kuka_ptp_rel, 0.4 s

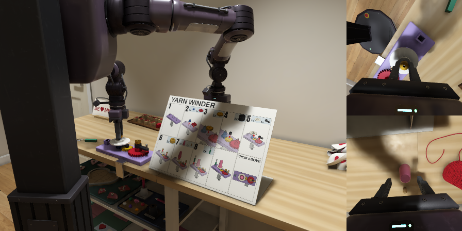R joints 75 73 -98 84 -67 -2 131, 437 -473 132, 0 0 -100, 50 86 0, 71. L joints 90 -5 -127 92 -53 -2 -82, 358 -47 86, 0 0 -100, 100 2 0, 24. Torso joints 855. Base. Camera -680 -385 482, 96 9 -28, 9 -100 -2

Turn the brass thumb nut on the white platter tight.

R: PTP_REL {A1 1.18, A2 -0.30, A3 -2.38, A4 -0.17, A5 1.23, A6 0.41, A7 0.26}
L: PTP_REL {A1 0.07, A2 -1.03, A3 -1.20, A4 -0.43, A5 0.91, A6 0.12, A7 -49.98}
L: GRIP(34.0)
SET_torso({t1 4.7})
